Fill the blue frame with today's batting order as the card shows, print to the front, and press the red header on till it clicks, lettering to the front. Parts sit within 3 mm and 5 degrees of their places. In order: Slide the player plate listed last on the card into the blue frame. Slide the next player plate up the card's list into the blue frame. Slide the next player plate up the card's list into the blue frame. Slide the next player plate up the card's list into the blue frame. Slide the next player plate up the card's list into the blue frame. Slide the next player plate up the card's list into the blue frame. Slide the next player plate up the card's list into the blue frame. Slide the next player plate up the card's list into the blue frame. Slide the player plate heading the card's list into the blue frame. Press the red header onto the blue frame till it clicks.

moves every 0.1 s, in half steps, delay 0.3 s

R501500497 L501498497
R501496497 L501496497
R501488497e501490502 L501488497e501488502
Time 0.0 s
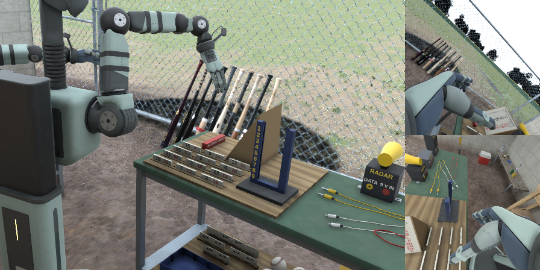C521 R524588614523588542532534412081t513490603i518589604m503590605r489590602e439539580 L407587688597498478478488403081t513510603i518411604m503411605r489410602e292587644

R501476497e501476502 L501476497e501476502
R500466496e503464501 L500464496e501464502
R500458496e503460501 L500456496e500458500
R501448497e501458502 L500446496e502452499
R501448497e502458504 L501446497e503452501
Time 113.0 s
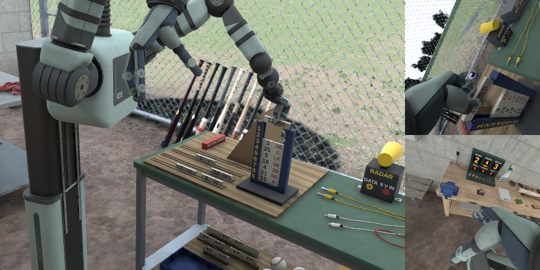C521 R492539409545588483416534457081t513490603i518589604m503590605r489590602e448490490 L578616597494599514425505434004t513473604i517455605m504458605r490460602e516519583

L496512500497500495500e505510511
L496510500496500495500
hold
L496502497499500498500
hold
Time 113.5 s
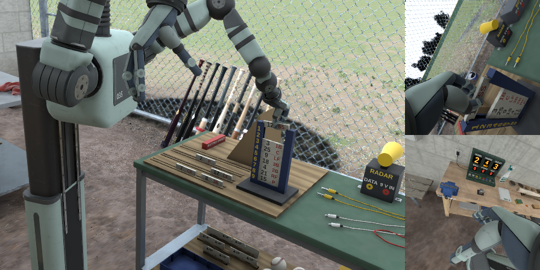C521 R492539409545588483416534457081t513490603i518589604m503590605r489590602e448490490 L578619597497599513426506433004t512473604i518455605m504457605r490460602e517521584

L498498496
L497498499501500502500
L498496501
L498500501504500505500
L500504500509500509500
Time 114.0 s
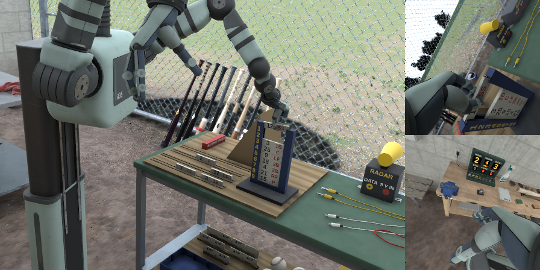C521 R492538409545588483416534457081t513490603i518589604m503590605r489590602e448490490 L578620597497599512426506433004t512472604i518455605m504457605r490460602e518522585

L501514497510500511500
L501522497
L497522499
L497512499
hold
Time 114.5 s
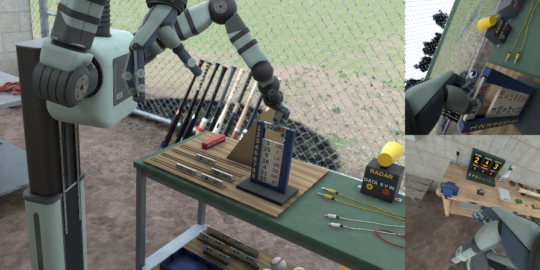C521 R492539409545588483416534457081t513490603i518589604m503590605r489590602e448490490 L578622597491598517425505433004t512472604i518455605m504457605r490460602e519524582

hold
hold
hold
L498512501t499487496i499507498r500503498
L498528501t500479492i499511495m500507496r501504498
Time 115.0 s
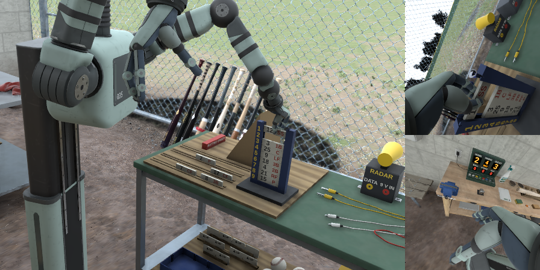C521 R492539409545588483416534457081t513490603i518589604m503590605r489590602e448490490 L578624597491598517425505433004t512472604i518455605m504457605r490460602e520526581

L498534501t501475489i499514493m500508495r501505497
L500530500t501474489i499515493m501509496
L498516501t501474488r501504498
L498504501
Lm499509495
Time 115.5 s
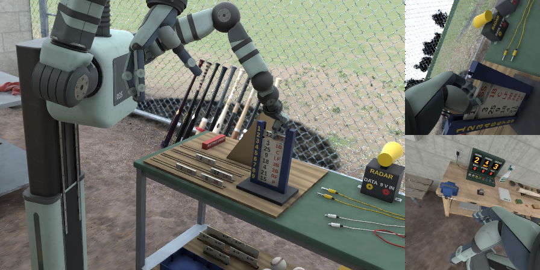C521 R492539409545588483416534457081t513490603i518589604m503590605r489590602e448490490 L578630597491598517425505434002t512472604i517456605m503458605r490460601e522530580

hold
Lt500480492i498511495m498508495r500503498
Lt500493498i499503499m498503499r500501500
L499500498t499500500i500499500m500499500r500499500
Lt499500500
Lt500500499i500499500m501499500r500499500
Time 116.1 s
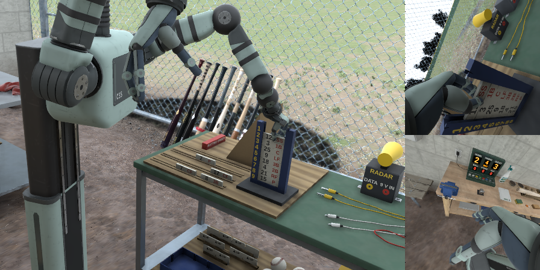C521 R492539409545588483416534457081t513490603i518589604m503590605r489590602e448490490 L578631598491598517426505433003t513472604i519456605m507458605r490461601e523531580

Lt500500499i500499500m500499500r500498500
Lt500502500i500496500m500496500r500496500
Lt500506500i500491499m500489499r500490500
Lt500509501i500487500m499487500r500485501
Lt500505500i500491500m498489500r500488500
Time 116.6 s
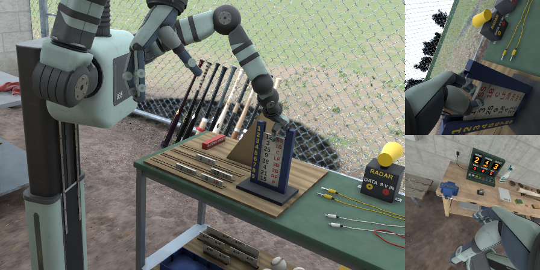C521 R492539409545588483416534457081t513490603i518589604m503590605r489590602e448490490 L579631597491598517425505434007t513475604i519454605m507456606r490458602e523532580

Lt500501500i499496500r500492500
Lt500498500m498498500
Li499500500m498500500
hold
L498496501
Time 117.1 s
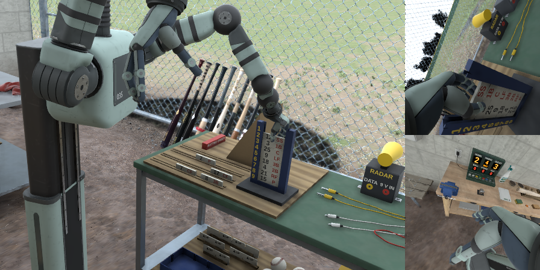C521 R492539409545588483416534457081t513490603i518589604m503590605r489590602e448490490 L579631597491598517425505434027t513481604i518442605m505442605r490443602e523532580

L498494501
L496490502
L496470500
L492452493
L469456464
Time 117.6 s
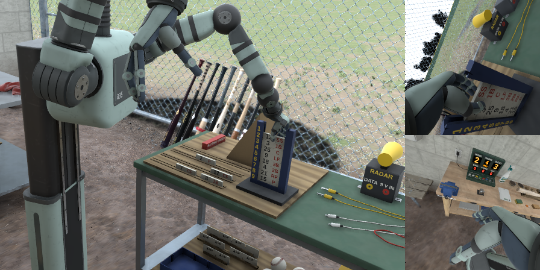C521 R492539409545588483416534457081t513490603i518589604m503590605r489590602e448490490 L579631597491598517425505434025t513480604i518442605m503442605r490442602e523531580

L442474439
L420498443494498501500
L409522466486496502500
L406546498478494506500
L411562522479492508500
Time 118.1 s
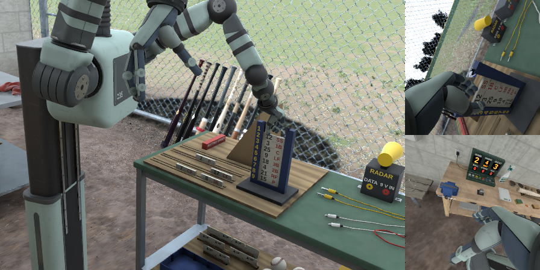C521 R492538409545588483416534457081t513490603i518589604m503590605r489590602e448490490 L571623589491598517425505434025t513480604i518442605m503442605r490442602e518523578

L421570544486490507500
L430574553491490504500
L435572560496488502500
L435568564502488499500
L432564566505490496500
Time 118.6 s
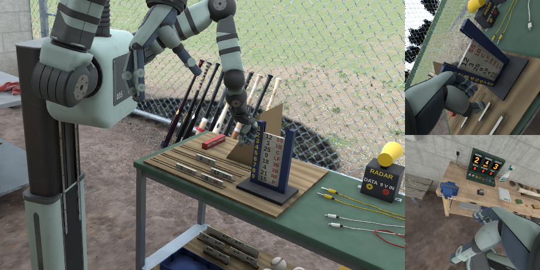C521 R492538409545588483416534457081t513490603i518589604m503590605r489590602e448490490 L549637592486599501430491429025t513480604i518442605m503442605r490442602e519524586

L427560566506490493500e522570518
L421554562506492490500e521576517
L416550560504494489500e518580514
L409546555501496488500e514586511
L404542550498496487500
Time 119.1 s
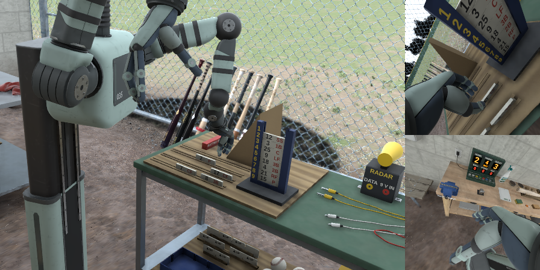C521 R492539409545588483416534457081t513490603i518589604m503590605r489590602e448490490 L531655608489599502437495423025t513480604i518442605m503442605r490442602e525539593

L402538545497496488500
L407538538496496491500
L431542526496498495500
L462542514
L485528505
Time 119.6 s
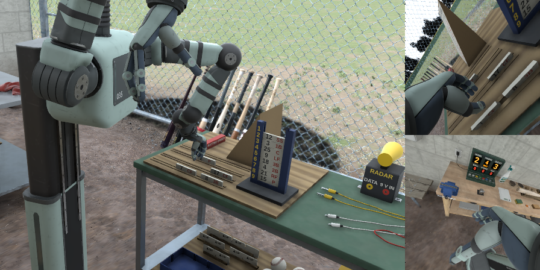C521 R492539409545588483416534457081t513490603i518589604m503590605r489590602e448490490 L507666622499600502440501420025t513480604i518442605m503442605r490442602e528563596

hold
hold
hold
hold
hold
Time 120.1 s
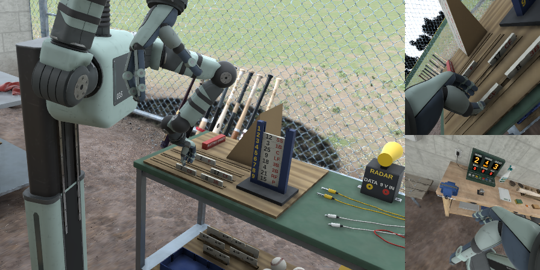C521 R492539409545588483416534457081t513490603i518589604m503590605r489590602e448490489 L501673624500600501440501420025t513480604i518442605m503442605r490442602e525578597

L497512499t500496500i500502501m500504500r500503500
L497526499t500495500i500504501m500505500r500504500
L499534498498500501500t500495500i500504500m500505500r500504500
L499532498t500496500i500507500m500506500r500504500
L497522499t500496500i500507500m500506500r500504500
L497510499t500496500i500506500m500506500r500504500
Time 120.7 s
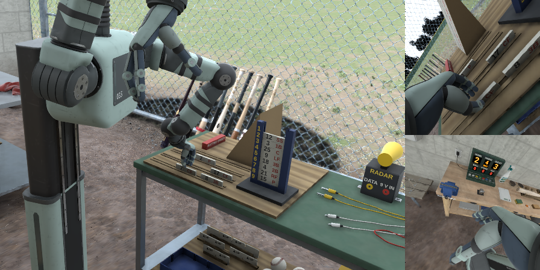C521 R492539409545588483416534457081t513490603i518589604m503590605r489590602e448490490 L500677624500600501440501420018t513476604i518444606m503446605r490445602e525580597

Lt500496500i500507500m500506500r500505500
Lt500495500i500507500m500506500r500504500
Lt500498499i500503499m500501499r500505500
Lt501493498i500503498m500502498r500507500
L497498499t501489496i499504497m500503497
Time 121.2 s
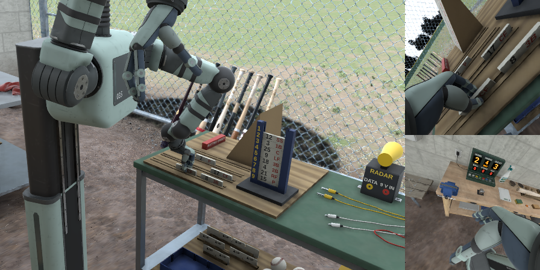C521 R492539409545588483416534457081t513490603i518589604m503590605r489590602e448490490 L501681624500600500440500420006t513471605i518453606m503453606r490451602e524583596

L497490499t501487495i500504497r500501499
L499468498t501485495i500506497m501504499r500503499
L505444497502498499500t501486496i500507497
L532432493504496498500t501488496i499509497r500502499
L562430486504492500500m500505498r500503499
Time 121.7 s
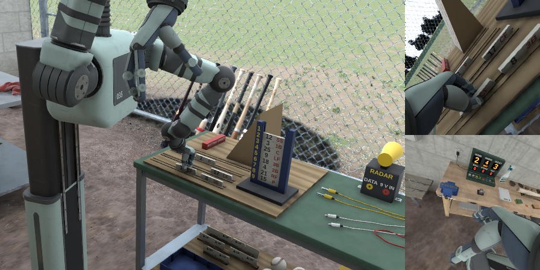C521 R492539409545588483416534457081t513490603i518589604m503590605r489590602e448490490 L501680624500600500440500420004t513470604i518454606m503454605r489455603e525582596

L581432479506488504500
L587434474507486506500
L586434470508490507500
L582430468506492508500
L577426466502496508500
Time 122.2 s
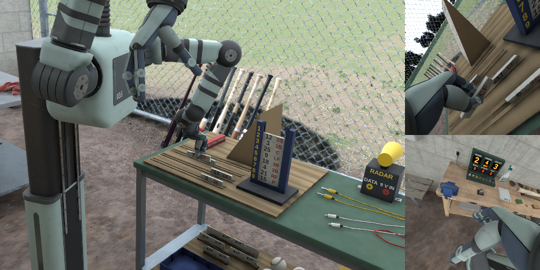C521 R492539409545588482416534457081t513490603i518589604m503590605r489590602e448490490 L514663621498600503446502416003t514470604i518454606m503455605r489457602e528560596

L571422464500500509500
L564416467497506508500t499488496m500503499r501502499
L561412469496510506500
L555408472495514503500
L552404475493518499500
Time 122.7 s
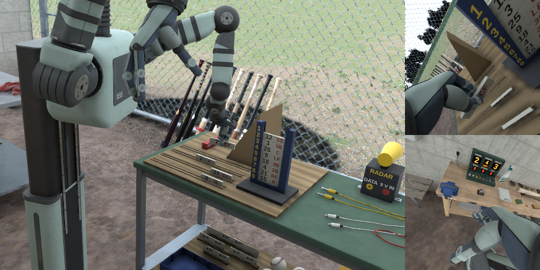C521 R492539409545588483416534457081t513490603i518589604m503590605r489590602e448490490 L535644612491599506449500414003t514470604i518454606m503455605r489457602e523533593

L549402481493518494500
L550406485493518490500e445446528
L565426482495516489500e468470515
L582450477497514488500e496494495
L596480470499510489500e524518475
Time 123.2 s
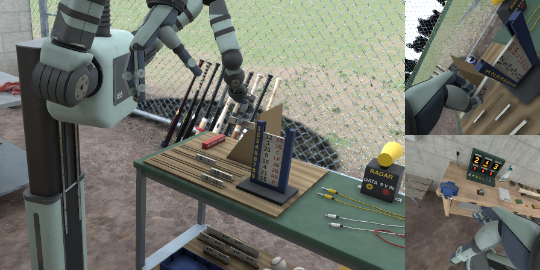C521 R492539409545588483416534457081t513490603i518589604m503590605r489590602e448490490 L549619606492600501438496422003t514470604i518454606m503455606r490457602e510512597

L596502465501508493500
L577510470500504496500
L554506479t498488496
L524502491499502498500
L505498497
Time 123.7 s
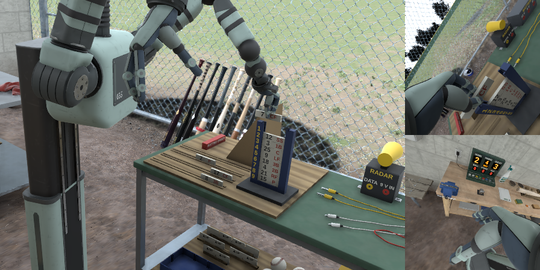C521 R493539409545588483416534457081t513490603i518589604m503590605r489590602e449490489 L572612599499600500430500429003t514470604i518454606m503455606r490457602e509512595

hold
hold
L500506500505498506500
L502512499510498513500
L499516498508500512500
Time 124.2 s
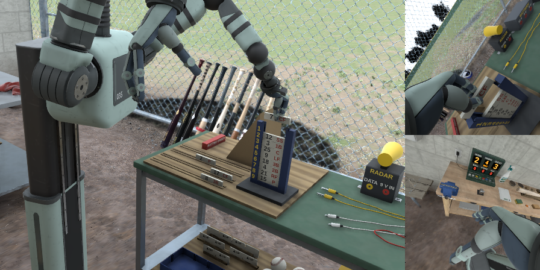C521 R492538409545588482416534457081t513490603i518589604m503590605r489590602e448490490 L577612597500600500429500430003t513470604i518454606m503455606r490457602e513515592

L497516499
L496514502
L496514502
L498514501
L500512500
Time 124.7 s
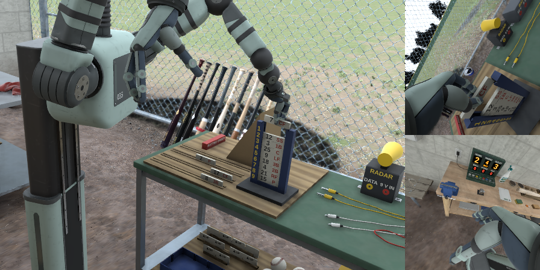C521 R492539409545588483416534457081t513490603i518589604m503590605r489590602e448490490 L578616597493600504429498429003t513470604i518454606m503455606r490457602e515518588

L499510498498500496500
L496510500497500495500
L496508500497500495500
hold
hold
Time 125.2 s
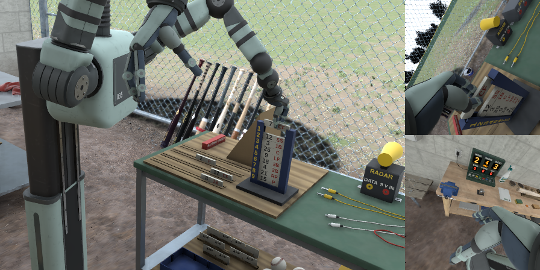C521 R492539409545588483416534457081t513490603i518589604m503590605r489590602e448490490 L578619597495600504429499429003t513470604i518454606m503455606r490457602e517520588

hold
L498510501t499480493i499513495m501505498r501504498
L498522501t501472487i499517492m501508496r501505498
L498526501i498518492
L498520501499498498500t501472486i499519491
L498510501
